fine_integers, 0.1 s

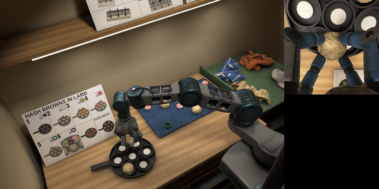R 477 484 101, -1 -1 -100, 71 71 -1, 43, tips 0 -30 157, 31 0 157, 0 32 158, -30 0 157. Base. Camera -227 685 1024, 69 -30 -66, -47 -88 -9
47730,48400,10070,-12003,-28996,110,4310,0,-2971,15733,3114,0,15743,0,3239,15762,-2986,0,15707,0,0,0

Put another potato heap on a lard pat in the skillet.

46400,53224,9850,-11996,-29030,16,2841,0,-2020,15355,1714,100,15242,100,1640,15163,-1785,100,15304,3,0,0
